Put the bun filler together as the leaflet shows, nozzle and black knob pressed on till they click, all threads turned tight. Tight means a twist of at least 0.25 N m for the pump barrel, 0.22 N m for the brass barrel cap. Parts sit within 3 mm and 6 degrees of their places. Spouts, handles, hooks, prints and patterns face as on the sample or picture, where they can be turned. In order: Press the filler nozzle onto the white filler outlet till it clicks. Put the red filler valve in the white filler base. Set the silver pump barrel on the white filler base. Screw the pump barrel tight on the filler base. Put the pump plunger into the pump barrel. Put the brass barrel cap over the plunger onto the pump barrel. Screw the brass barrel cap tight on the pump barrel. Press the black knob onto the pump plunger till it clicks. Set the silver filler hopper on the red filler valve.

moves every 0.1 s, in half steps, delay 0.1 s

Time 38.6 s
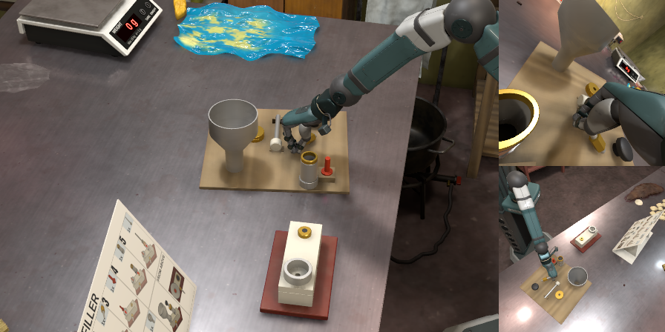C541 R523827647499600499414500551000t514542624i521551625m504549625e603711605

R501504502498504501500i500494498
R500502500t501508498
Rm500498499
hold
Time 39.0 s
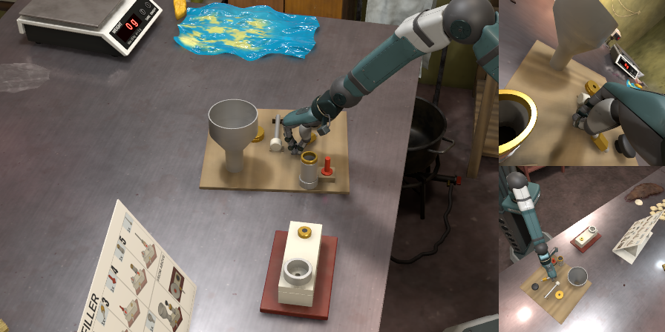C541 R523828647498600497416500554000t514542624i521551626m504549625e603712606

Rt502508497
Rt501503499i499498499m500503500
Rt501492500i500511501m500511501
Rt501486501i500514500m500517502
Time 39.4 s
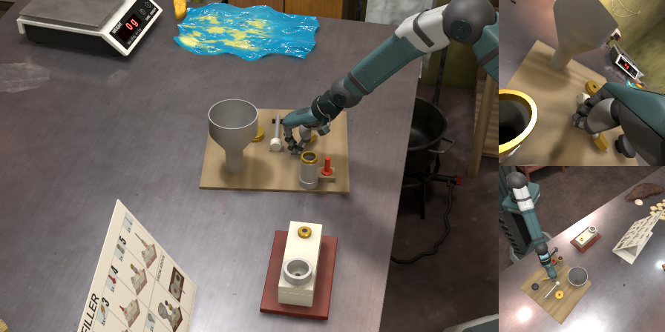C541 R523828647498600497416500554000t515542624i521552626m504551625e603711606

Rt501486501i500513500m500514501
Rt500490500
hold
hold
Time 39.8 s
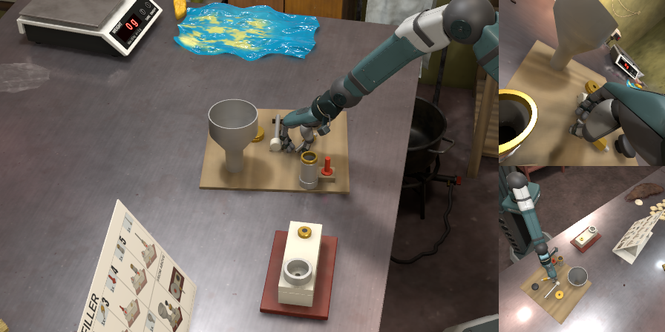C541 R523828647498600497416500554023t515528624i521566626m504566626e603711606

hold
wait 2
R501500502
hold
R503500503498504501500
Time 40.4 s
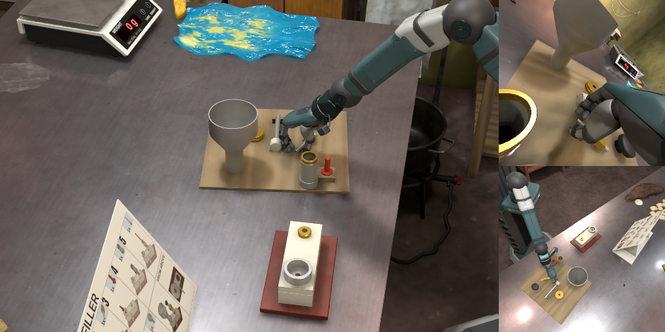C541 R523828647498600497416500554024t515527624i521566626m504566626e603712606

R503498503497508503500
R504498505495508504500
R504500505496508501500
hold
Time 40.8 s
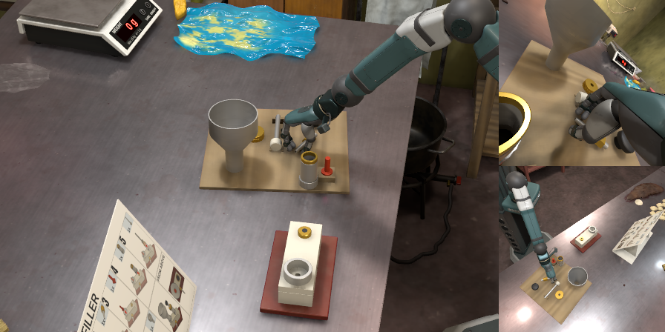C541 R523828648496600495418500558024t515527624i521566626m504566626e603711606

R500500500498502501500
hold
hold
R505500509501504502500
